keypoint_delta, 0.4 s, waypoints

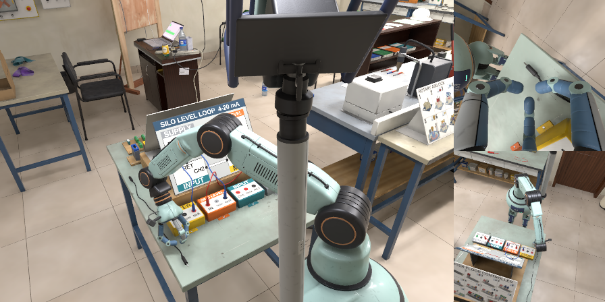R -178 854 750, 36 80 -48, -47 60 65, 22, tips 0 -19 133, 17 10 133, -16 9 132. Base. Camera 907, -1 54 84, 100 2 0

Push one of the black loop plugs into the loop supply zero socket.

R505509488496500497498500499t500500499i500500500m500500500 B500500500
